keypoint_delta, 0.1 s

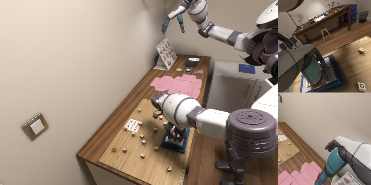R 239 269 1203, 0 100 0, -98 0 18, 119, tips 21 -14 152, 30 130 154, 6 130 155. L 153 734 582, -11 99 -9, -93 -7 36, 4, tips 25 -40 134, 28 -72 135, 9 -56 78. Base. Camera 1644, -5 56 83, 100 8 0

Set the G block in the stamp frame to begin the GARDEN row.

R500500500 L500500500504500498496500501t500500499i500500501m500500501 B500500500
